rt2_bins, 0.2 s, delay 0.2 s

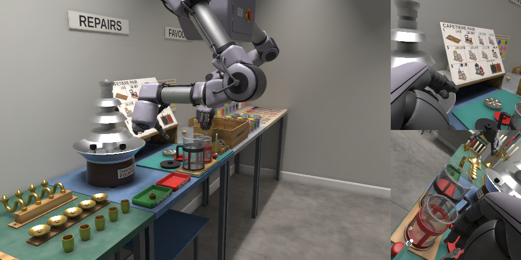R 202 -382 162, 0 9 -100, 9 99 9, 20, tips 15 30 124, 22 65 126, 5 64 125, -11 40 66, -27 38 59. L 200 83 241, -6 -73 -68, -92 31 -25, 96, tips 15 11 123, 26 -103 125, 5 -104 125, -16 -104 122, -40 -101 104. Base. Camera -425 1047 513, 42 -88 -23, -90 -44 1

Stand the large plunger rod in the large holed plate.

0 128 128 128 128 128 128 213 128 129 128 128 125 128 128 126 128 128 128 128 128 128 128 128 128 128 128 128 128 0 128 128 128 128 128 128 128 128 128 128 128 128 128 128 128 128 128 128
